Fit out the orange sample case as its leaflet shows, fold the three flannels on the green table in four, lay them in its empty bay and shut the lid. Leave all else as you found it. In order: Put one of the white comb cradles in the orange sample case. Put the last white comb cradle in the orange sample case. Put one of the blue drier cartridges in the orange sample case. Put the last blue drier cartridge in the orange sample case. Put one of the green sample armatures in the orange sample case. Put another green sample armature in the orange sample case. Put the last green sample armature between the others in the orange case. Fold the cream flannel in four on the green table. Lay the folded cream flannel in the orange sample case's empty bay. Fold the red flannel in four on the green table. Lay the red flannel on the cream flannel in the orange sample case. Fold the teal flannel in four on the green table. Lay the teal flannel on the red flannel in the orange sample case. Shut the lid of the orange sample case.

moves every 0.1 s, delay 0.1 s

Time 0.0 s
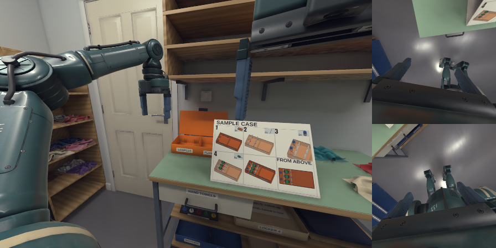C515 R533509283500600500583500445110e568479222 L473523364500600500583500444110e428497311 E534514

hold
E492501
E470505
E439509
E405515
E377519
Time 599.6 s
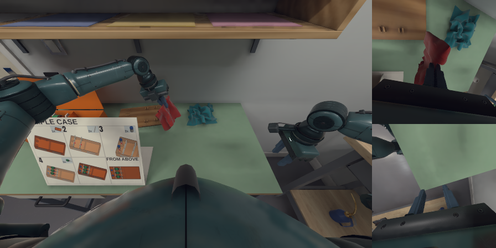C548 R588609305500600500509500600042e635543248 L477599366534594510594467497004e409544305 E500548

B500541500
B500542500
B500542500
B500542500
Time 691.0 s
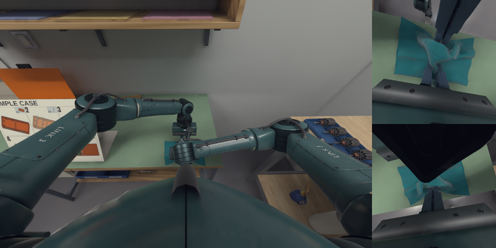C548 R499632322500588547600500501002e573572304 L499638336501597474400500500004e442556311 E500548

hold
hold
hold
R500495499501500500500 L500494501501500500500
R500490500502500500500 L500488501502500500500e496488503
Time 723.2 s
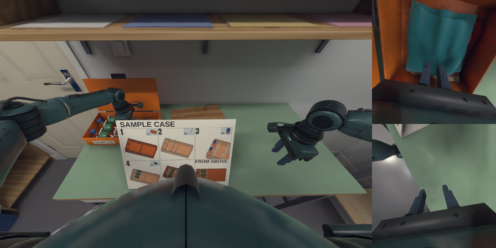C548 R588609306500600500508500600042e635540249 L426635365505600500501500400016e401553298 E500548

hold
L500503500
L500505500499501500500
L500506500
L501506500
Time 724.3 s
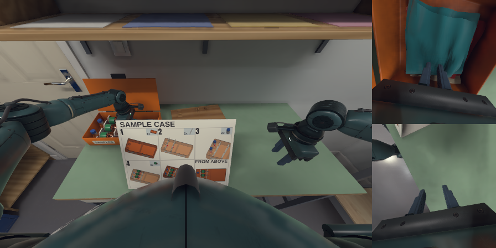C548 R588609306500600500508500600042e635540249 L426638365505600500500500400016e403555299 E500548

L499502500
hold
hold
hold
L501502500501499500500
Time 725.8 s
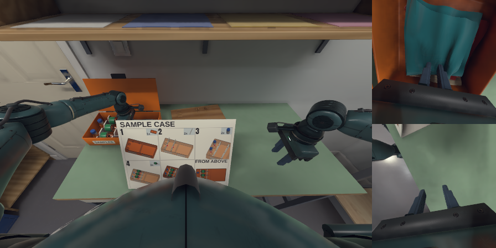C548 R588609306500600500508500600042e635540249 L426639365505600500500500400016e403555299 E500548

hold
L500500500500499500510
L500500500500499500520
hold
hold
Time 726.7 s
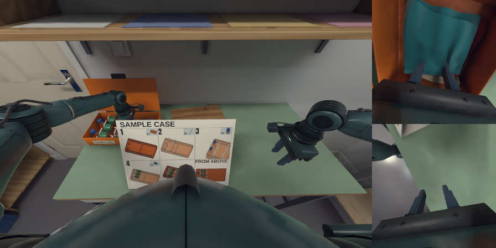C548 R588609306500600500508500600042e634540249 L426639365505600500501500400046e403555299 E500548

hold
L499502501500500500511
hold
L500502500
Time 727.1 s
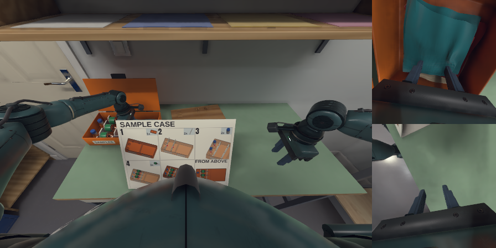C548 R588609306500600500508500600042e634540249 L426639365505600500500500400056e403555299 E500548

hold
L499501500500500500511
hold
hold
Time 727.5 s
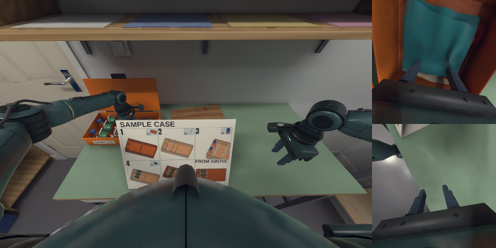C548 R588609306500600500508500600042e634540249 L426639365505600500501500400066e403555299 E500548

hold
L500502500500500500511
hold
hold
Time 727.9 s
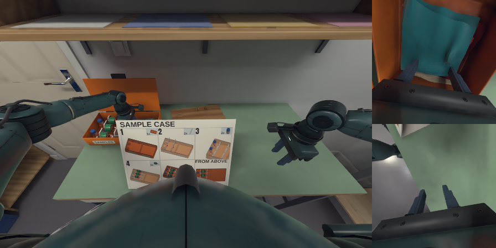C548 R588609306500600500508500600042e635540249 L426639365505600500501500400077e403555299 E500548

hold
L500501501500500500511
hold
hold
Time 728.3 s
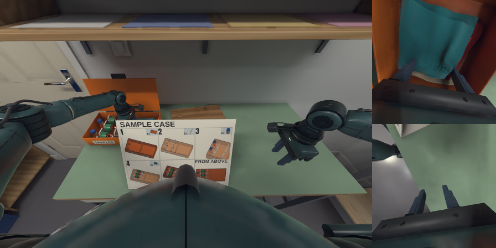C548 R588609306500600500508500600042e635540249 L426639365505600500501500400088e403555299 E500548

hold
L500501500500500500510
hold
hold
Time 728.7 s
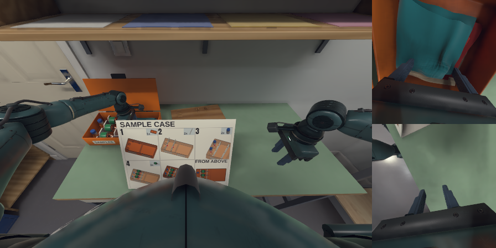C548 R588609306500600500508500600042e635540249 L426639365505600500501500400098e403555299 E500548

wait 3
L500495500
L500489500
L501486500
L502486499499501500488
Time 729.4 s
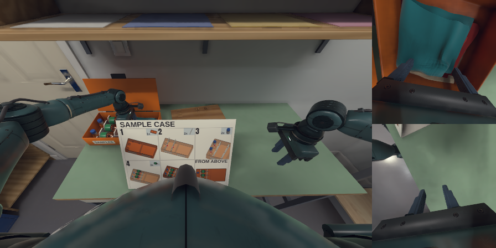C548 R588609306500600500508500600042e635540249 L426636365505600500501500400098e402554299 E500548

L507487500500501499500
L512489501500500497481
L514491500500500496500e501494503
L515490500500500496483
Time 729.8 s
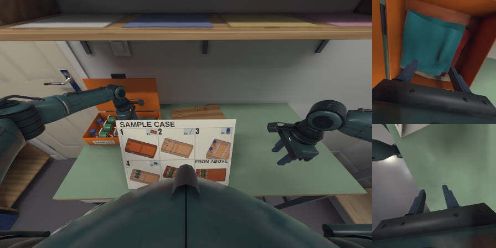C548 R588609306500600500508500600042e635540249 L430631365509600500500500400073e401551299 E500548

L515490500500500496500
L515491500500500496481
L516494500500500496500
L517496500500500496479
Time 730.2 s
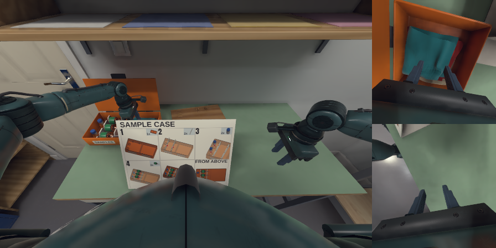C548 R588609306500600500508500600042e635540249 L436627365514599500500500400045e401550299 E500548

L518498500499500496500
L518499500500500497479
L519499500500500497500
L517499500500500497500
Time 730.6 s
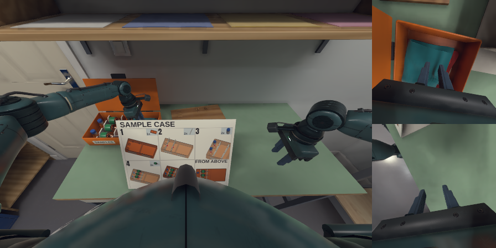C548 R588609306500600500508500600042e635540249 L443627365518598500500500400017e403551300 E500548

L511499500
hold
hold
hold
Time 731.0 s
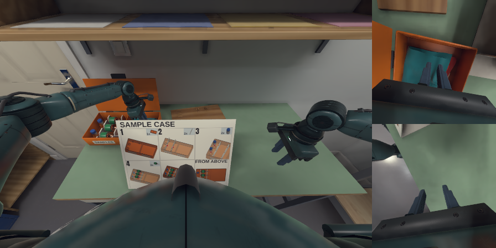C548 R588609306500600500508500600042e635540249 L447626365520598500500500400016e404551301 E500548

L493503503500500501522
L486506505500500502540
L482508506500500502540
L482508506500500502540
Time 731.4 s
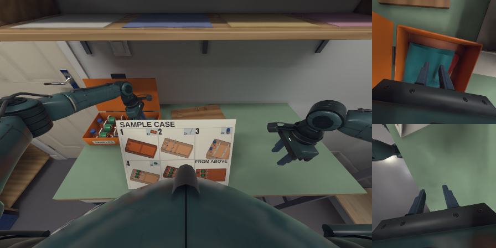C548 R588609306500600500508500600042e635540249 L442628367518598500500500400033e405552301 E500548

L482508506500500502540
L484507506501500502538
L490504504
hold
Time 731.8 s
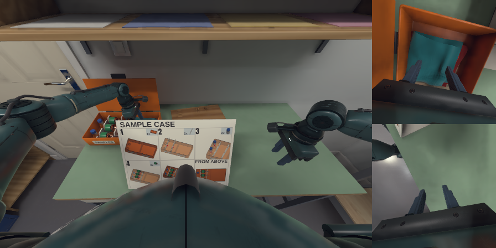C548 R588609306500600500508500600042e635540249 L436631369516599500500500400065e405554301 E500548

hold
hold
L499505500499500501495
L498510500499500503490e506501502
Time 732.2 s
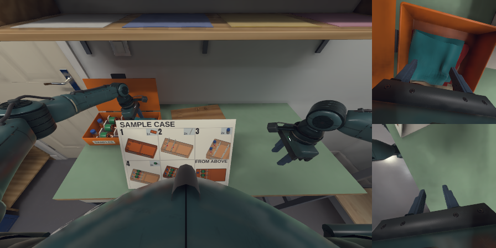C548 R588609306500600500508500600042e635540249 L436631369516599501500501400080e405554301 E500548

L498513500499500503500e508502504
L499511500500500503500
L499508500
hold
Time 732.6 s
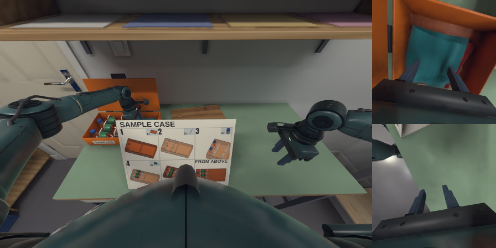C548 R588609306500600500508500600042e635540249 L435636369512599500500500400070e408555302 E500548

hold
hold
L500503500
L500506500
L500508500
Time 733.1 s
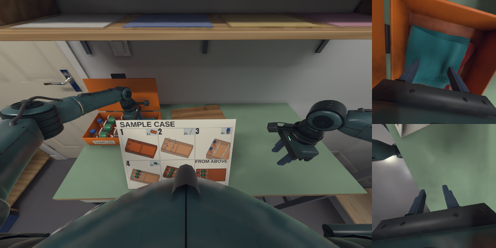C548 R588609306500600500508500600042e635540249 L435637369512599500500500400070e409556302 E500548

L500507501500499499500
hold
L500502500500500500500
hold
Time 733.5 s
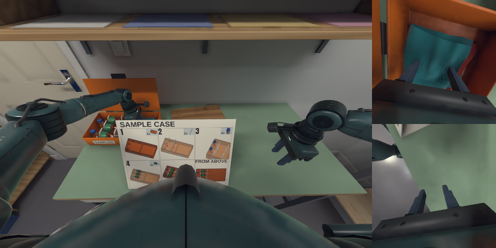C548 R588609306500600500508500600042e635540249 L435639369512599500500500400070e410557302 E500548

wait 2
L501501498
L503502497
L504502496
L505502496500500500500
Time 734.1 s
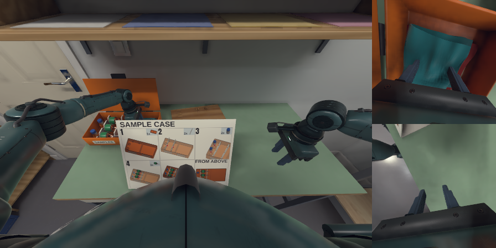C548 R588609306500600500508500600042e635540249 L436639369512599500500500400070e409557302 E500548

L505501496
L505502495
L505502495
L505502495
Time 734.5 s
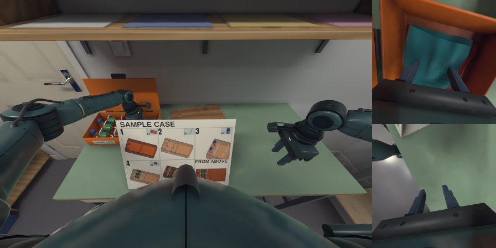C548 R588609306500600500508500600042e635540249 L438639367512599500500500400070e408557302 E500548

L505502496
L505502496
L503502497
hold
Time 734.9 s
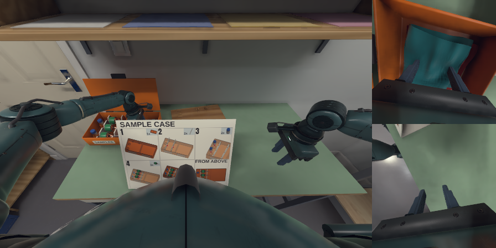C548 R588609306500600500508500600042e635540249 L440639366512599500500500400070e407556301 E500548

hold
hold
L501496499
L501489498
L500485499
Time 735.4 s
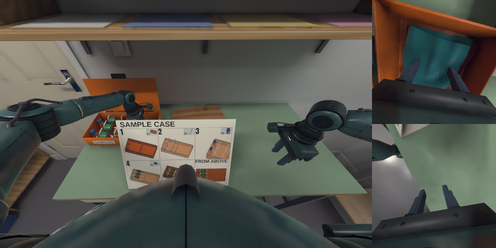C548 R588609306500600500508500600042e635540249 L440638365512599500500500400070e407556301 E500548

L500484500
L501482499500501500500
L501479499500501500503
L501478499e494486499
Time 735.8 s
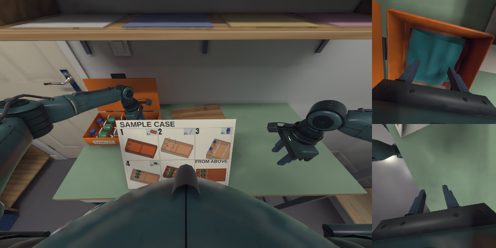C548 R588609306500600500508500600042e635540249 L440631365512599500500500400070e404553300 E500548

L501478499e496486501
L501477499
L501479499
L501487499
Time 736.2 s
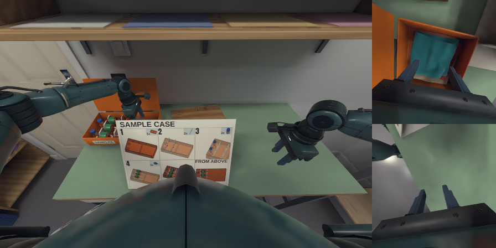C548 R588609306500600500508500600042e635540249 L440622364512599500499500400073e402547300 E500548

L500495500500500500503
hold
hold
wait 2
L493491503506499502500
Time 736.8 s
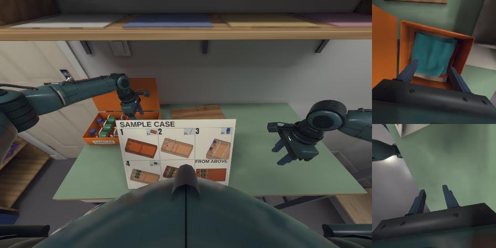C548 R588609306500600500508500600042e635540249 L441619364512599500499500400076e401546300 E500548

L485481505512499503500
L481475506516499504500
L482476505516499504500
L482475506515499504500
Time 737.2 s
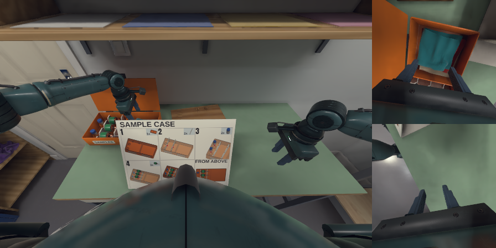C548 R588609306500600500508500600042e635540249 L436613366509599514500514401076e394542295 E500548

L481475505515499504500e480487482
L481475505515499504500e483488483
L482476505515498504500
L486478506514499503500
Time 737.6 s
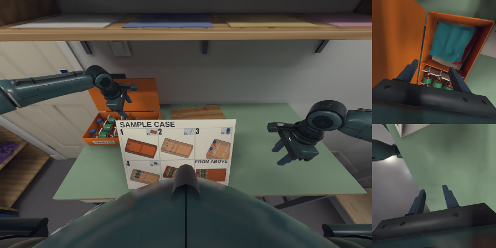C548 R588609306500600500508500600042e635540249 L427602368502593537500537407076e384537285 E500548

L488480506514500501500
L490482506514500500500
L489482506514500500500
L490482506513500500500
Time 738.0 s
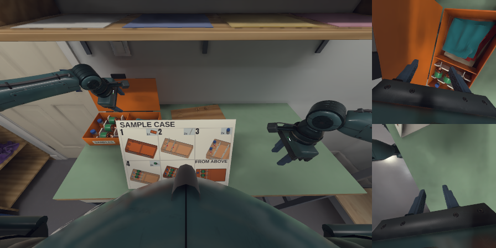C548 R588609306500600500508500600042e635540249 L423594370500583555500555417076e379536278 E500548

L490483506513500500500
L494489504
L498496501503500500500
hold
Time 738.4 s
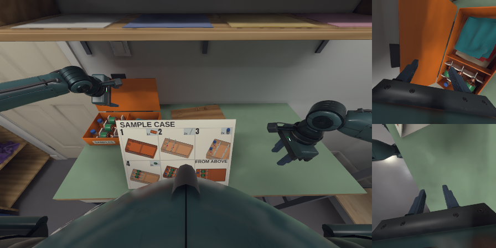C548 R588609306500600500508500600042e635540249 L419588372501575566500566425076e377537275 E500548

hold
L496495509503500501500
L493490518505500501500
L492488522506500500500
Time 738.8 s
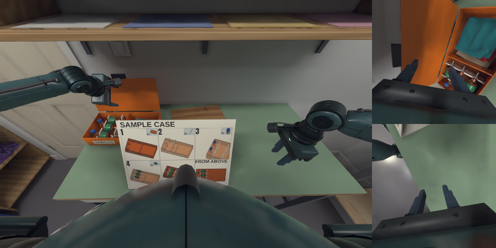C548 R588609306500600500508500600042e635540249 L419587373500573568500568427076e377537275 E500548

L491488522506500500500
L491488522507500500500
L493489520506500500500e505497507
L495493513504500501500
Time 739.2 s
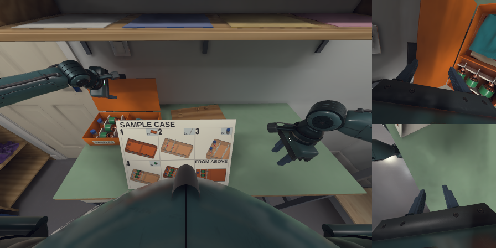C548 R588609306500600500508500600042e635540249 L415582384500566575500575434076e379536278 E500548

hold
L500499500501500500500
hold
hold
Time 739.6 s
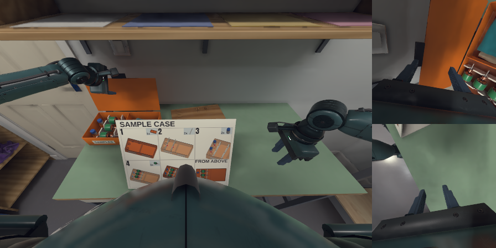C548 R588608306500600500508500600042e635540249 L414580386500564577500577436076e379535278 E500548

L500501505500500500507
L500501510499500500516
L501500513
L501500512500500499500
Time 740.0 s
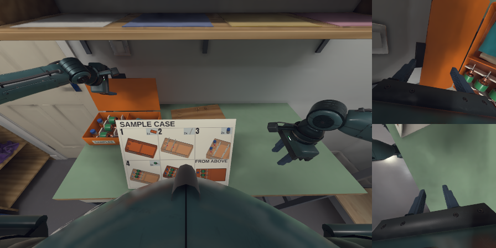C548 R588608306500600500508500600042e635540249 L414580388500565576500576435092e381535281 E500548

L501500512
L499501512
L500501513
L500501513
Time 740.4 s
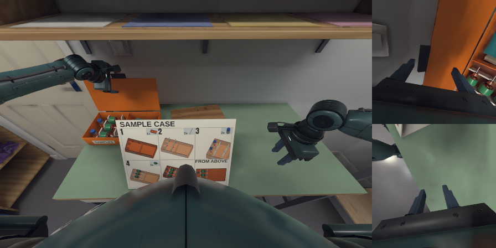C548 R588608306500600500508500600042e635540249 L414580393500564577500577436092e383536284 E500548

L501500513
L500501513500500500483
L500507510
L500512506
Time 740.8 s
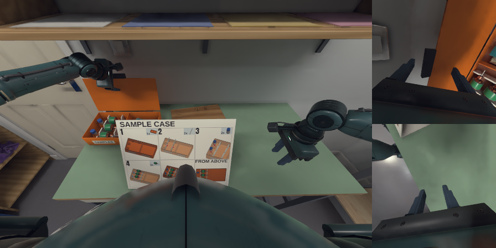C548 R588609306500600500508500600042e635540249 L414581399500564577500577436086e387537288 E500548

L500510502
hold
hold
hold
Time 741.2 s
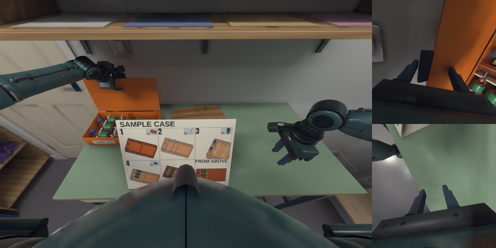C548 R588609306500600500508500600042e635540249 L414584400500564577500577436075e387538289 E500548

hold
L500498496499500500491
L500496491498500500483
L500495489498500500500
L500496488498500501486
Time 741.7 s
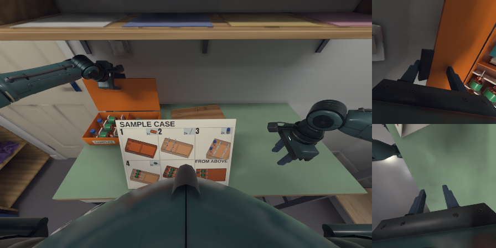C548 R588609306500600500508500600042e635540249 L414582398500565576500576435061e386537288 E500548

L500498488498500501500
L500500488497500500493
L500499489e495495494
L499499488497500500495
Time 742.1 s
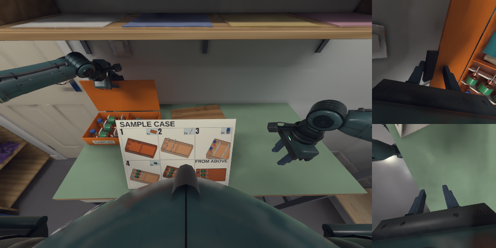C548 R588609306500600500508500600042e635540249 L414581392500567574500574433045e383536284 E500548

L499499488
L499500487499500500496
L499499487
L500499487499500500495
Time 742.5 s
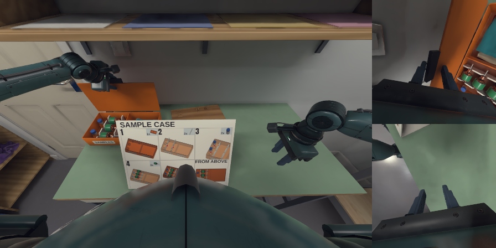C548 R588609306500600500508500600042e634540249 L414580388500569573500573431037e381535282 E500548

L500499487
L500499487500500500496
L500500487500500500500
L500501487500500500497
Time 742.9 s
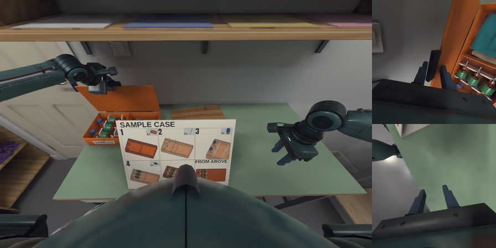C548 R588609306500600500508500600042e635540249 L414580382500569572500572431031e379535278 E500548

L500502486
L500503487500500500497
L500503487
L500503487500500500497
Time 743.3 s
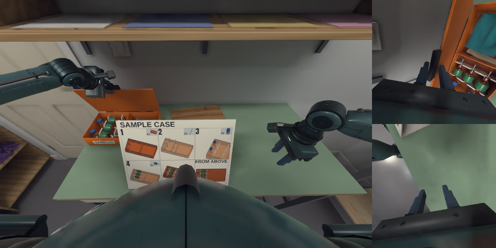C548 R588609306500600500508500600042e635540249 L414581376500570572500572430025e376536273 E500548

L500504486
L500504487
L500505487501500500500
L500505487
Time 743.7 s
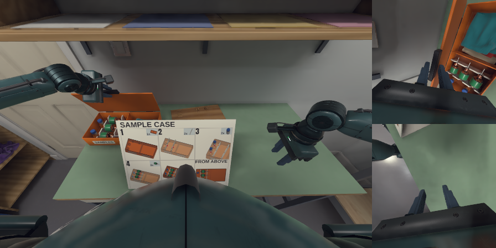C548 R588609306500600500508500600042e635540249 L414583370500569572500572431023e373537268 E500548

L500506487
L500505489501500500500
L500503493
L500501497
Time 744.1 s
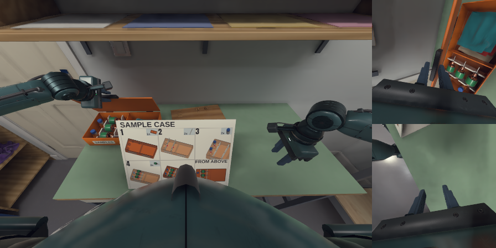C548 R588609306500600500508500600042e635540249 L414585366500568573500573432023e372537265 E500548

hold
hold
L500502496
L499505492
L499507490501500501500
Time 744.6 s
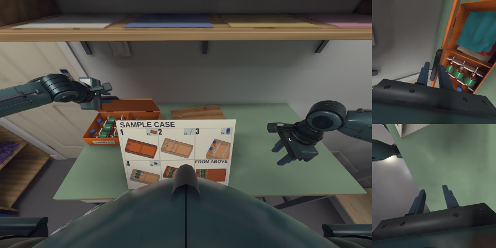C548 R588609306500600500508500600042e635540249 L414586364500568573501573432023e372538264 E500548

L499507490
L500507490
L500507490501501500500
L500508490502501500500
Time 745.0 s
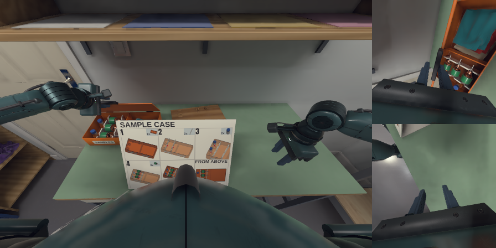C548 R588609306500600500508500600042e635540249 L414589360499568574500574432023e370539261 E500548

L499509489502500500500
L500510489502500500500
L500510489503500500500
L500510490503500500500
